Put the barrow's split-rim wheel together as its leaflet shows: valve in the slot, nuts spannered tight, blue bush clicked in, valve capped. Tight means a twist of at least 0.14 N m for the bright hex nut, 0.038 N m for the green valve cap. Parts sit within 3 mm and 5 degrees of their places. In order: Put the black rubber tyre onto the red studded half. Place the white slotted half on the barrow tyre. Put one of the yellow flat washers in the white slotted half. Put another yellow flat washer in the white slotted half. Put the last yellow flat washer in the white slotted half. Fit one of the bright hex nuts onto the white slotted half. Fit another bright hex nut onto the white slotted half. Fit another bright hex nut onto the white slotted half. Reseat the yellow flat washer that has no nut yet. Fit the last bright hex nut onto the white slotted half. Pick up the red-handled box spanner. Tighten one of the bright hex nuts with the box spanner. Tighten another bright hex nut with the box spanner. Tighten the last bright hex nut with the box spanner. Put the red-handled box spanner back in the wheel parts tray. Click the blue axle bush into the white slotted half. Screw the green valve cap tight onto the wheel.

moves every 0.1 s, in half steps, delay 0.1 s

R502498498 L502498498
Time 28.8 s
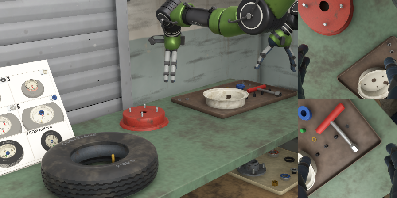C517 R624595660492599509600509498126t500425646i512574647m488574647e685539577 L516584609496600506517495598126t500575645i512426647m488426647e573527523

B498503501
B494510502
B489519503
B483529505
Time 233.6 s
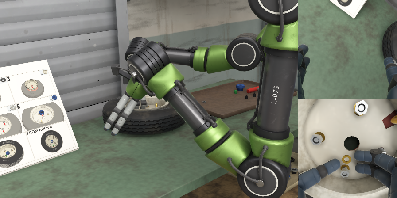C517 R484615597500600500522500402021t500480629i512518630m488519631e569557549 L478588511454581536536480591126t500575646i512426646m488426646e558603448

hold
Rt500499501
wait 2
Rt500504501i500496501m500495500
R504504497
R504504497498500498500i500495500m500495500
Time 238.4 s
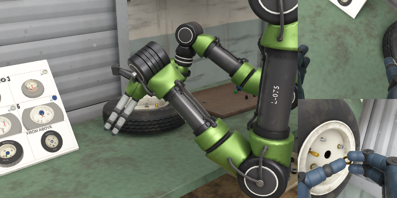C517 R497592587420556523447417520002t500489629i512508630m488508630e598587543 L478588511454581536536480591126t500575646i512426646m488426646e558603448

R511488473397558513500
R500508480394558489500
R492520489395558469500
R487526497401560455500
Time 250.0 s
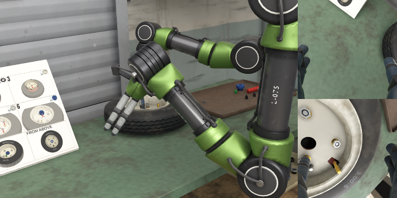C517 R506604591543590501590458513126t500424645i512574647m488574647e574560555 L478588511454581536536480591126t500575646i512426646m488426646e558603448

R504474501
R504454499t500501500
R498438498501500504500t500500499
R478442494500498520500t500499499
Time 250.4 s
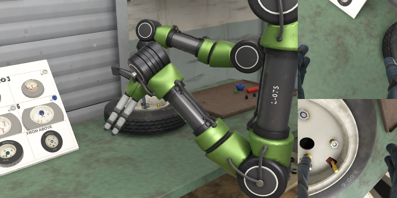C517 R506601592543590501589457513126t500426646i512574647m488574647e574560555 L478588511454581536536480591126t500575646i512426646m488426646e558603448

R455458491500498541500
R436474489500496557500
R432482490501496561500
R449486492500496547500
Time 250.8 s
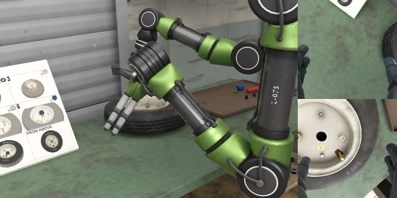C517 R500593590527596501595473514126t500425645i512574647m488574647e575561555 L478588511454581536536480591126t500575646i512426646m488426646e558603448

hold
hold
hold
hold
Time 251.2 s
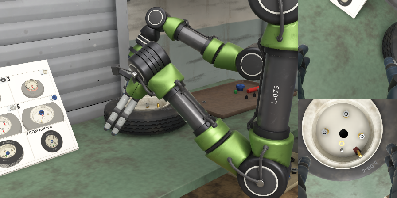C517 R493592589508600502598492515126t500425645i512574647m488574647e578565554 L478588511454581536536480591126t500575646i512426646m488426646e558603448

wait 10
R502500500500500502500t500509500i500492500m500492500
R502502500t500512500i500488500m500488500
R502504500t500512500i500489500
R502506500498500502500t500511499i500490499m500490499
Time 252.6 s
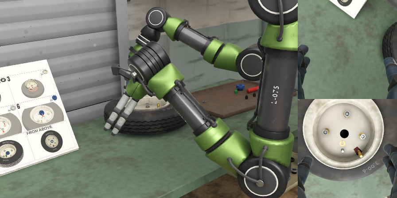C517 R493592589507600502599493515118t500432646i512567647m488567647e578566554 L478588511454581536536480591126t500575646i512426646m488426646e558603448

R502506500t500512500i500489500m500490500
R502506500t500512500i500489500m500489500
R502504500500498502500t500512500i500488500m500488500
R502504498501498504500t500512496i500489498m500489499
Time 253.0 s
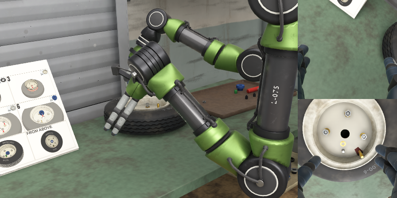C517 R492593589506600501599494515091t500446645i512554647m488554647e579566554 L478588511454581536536480591126t500575646i512426646m488426646e558603448

R502504498t500512492i500489494m500489495
R502506498t500513486i500488488m500488489
R500506500t500512487i500487486m500487485
R500506500498500502500t500511491i500489489m500489488
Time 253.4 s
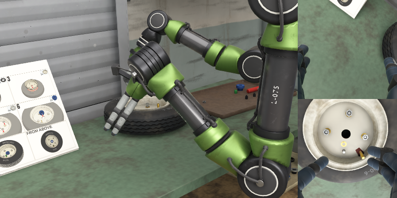C517 R492594589505600501599495516061t500461638i512539641m488540642e579567554 L478588511454581536536480591126t500575646i512426646m488426646e558603448

R500504500t500511496i500489494m500490493
R502504500t500510499i500490498m500490498
R502504500500498502500t500505500i500495500m500494500
R502504498500498502500t500505500i500495500m500495500
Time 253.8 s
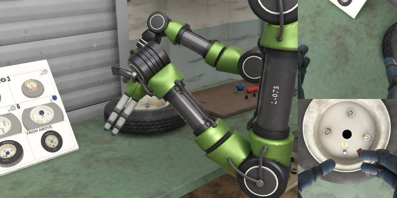C517 R492595589504600501599496516035t500474630i512526631m488527631e580568554 L478588511454581536536480591126t500575646i512426646m488426646e558603448

R502504498501498504500t500501500i500498500
R502506498t500506497i500496498m500496498
R502506500t500502500i500497500m500497500
R502506500498500502500t500506498i500496499m500496499
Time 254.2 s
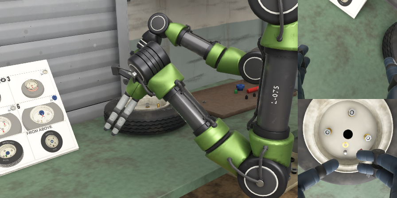C517 R491596589502600501598497517026t500479629i512522630m488522631e580568554 L478588511454581536536480591126t500575646i512426646m488426646e558603448

R502506500t500499501i500499501m500499501
R502506500498498502500
R502504500
R502504500
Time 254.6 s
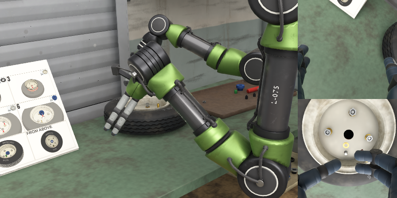C517 R491598589501600500598498518021t500481629i512519630m488519630e581569554 L478588511454581536536480591126t500575646i512426646m488426646e558603448

R502504498500500502500
R502506498
R502508498500500502500
R502510500
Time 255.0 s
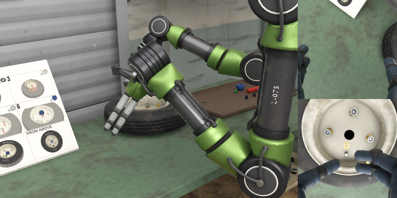C517 R491599589501600500598499518022t500480629i512519631m488519631e581569553 L478588511454581536536480591126t500575646i512426646m488426646e558603448

R502512500
R502512500
R502512500
R502512500
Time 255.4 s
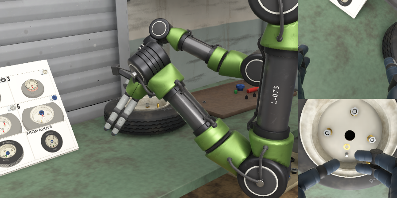C517 R491601589500600500598500518022t500480629i512519631m488519631e582570553 L478588511454581536536480591126t500575646i512426646m488426646e558603448

hold
R504504499
hold
hold
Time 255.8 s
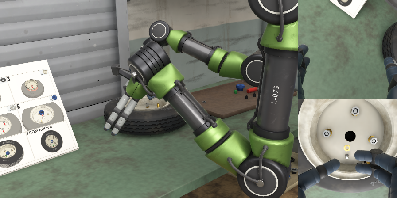C517 R491602589500600500598500518022t500480629i512519631m488519631e582570553 L478588511454581536536480591126t500575646i512426646m488426646e558603448

hold
R504514499
R504530499
R504546499
R502550500498500502500
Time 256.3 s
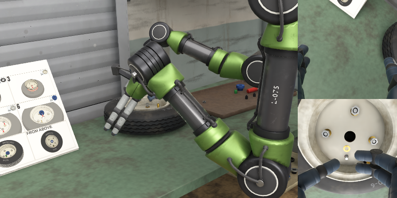C517 R491604589500600500598500518022t500480629i512519631m488519631e582571553 L478588511454581536536480591126t500575646i512426646m488426646e558603448

R502550500
R502544502
R504536501
R504526499
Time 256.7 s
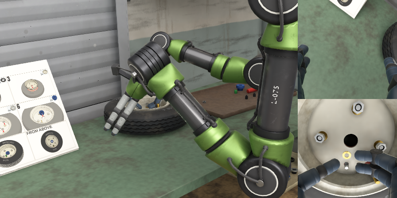C517 R491612589500600500598500518022t500480629i512519631m488519631e584573552 L478588511454581536536480591126t500575646i512426646m488426646e558603448

R504516499
hold
hold
hold
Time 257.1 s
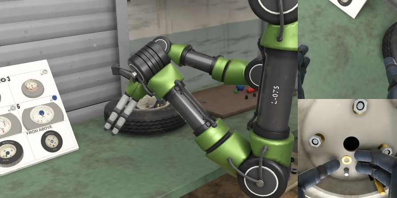C517 R491615589499600500598501518022t500480629i512519631m488519631e584573552 L478588511454581536536480591126t500575646i512426646m488426646e558603448

Rt500504501i500495500m500495500
hold
Ri500495500m500495500
Rt500504501i500495500m500495500
Rt500499500i500495500m500495500
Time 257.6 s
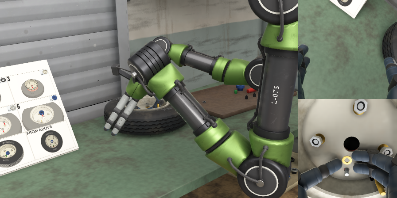C517 R491615589499600500598501518014t500483629i512515631m488515631e584573552 L478588511454581536536480591126t500575646i512426646m488426646e558603448

Rt500499500i500495500m500495500
Ri500495500m500495500
R504502499i500495500m500495500
Ri500495500m500495500
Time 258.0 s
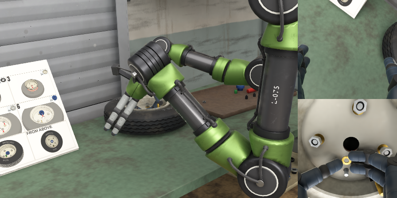C517 R491616589499600500598501518008t500484628i512509631m488510631e584574552 L479588511454581536536480591126t500575646i512426646m488426646e558603448

Rt500500501i500499500m500499500
Rt500501500i500500499m500500499
Rt500502500m500500499
R504498499
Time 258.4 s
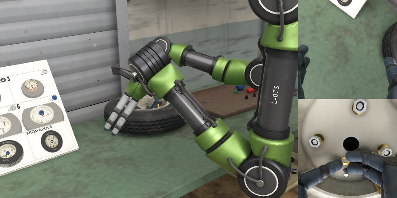C517 R491616589499600500598501518005t500484628i512506630m488507631e584573552 L478588511454581536536480591126t500575646i512426646m488426646e558603448

R504488499
R504476499500496500500
R502462500498492502500
R504456497493480506500
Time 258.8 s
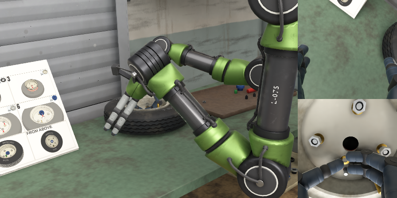C517 R491615589500600500598501519003t500486628i512506630m488506630e584573552 L478588511454581536536480591126t500575646i512426646m488426646e558603448

R505458495488466509500t500504501i500498501m500498501
R507464492482452514500
R507470486481444518500
R511476483480440523500t500504500
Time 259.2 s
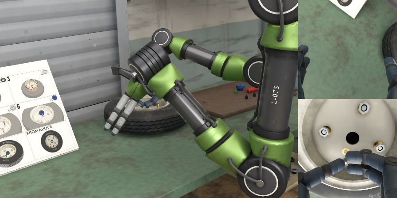C517 R491608588496600494594506533000t500488629i512505631m488505631e584571555 L478588511454581536536480591126t500575646i512426646m488426646e558603448

R512480477481440524500t500505500m500499500
R511484483486454519500
Rt500500499i500498499m500498499
Rt500500499
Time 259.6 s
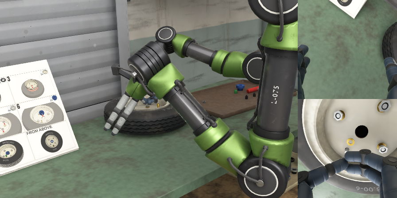C517 R492605585488598482578520560000t500493629i512505631m488504631e585570559 L478588511454581536536480591126t500575646i512426646m488426646e558603448

hold
hold
hold
R504498497500498500500
R503496495498496500500
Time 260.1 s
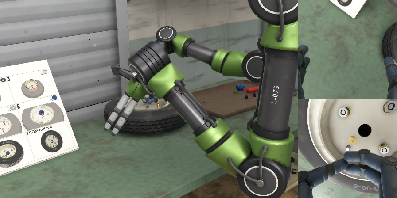C517 R493605585487597480574523563000t500492629i512503630m488503630e584569560 L478588511454581536536480591126t500575646i512426646m488426646e558603448

hold
hold
hold
R502498502504512497500
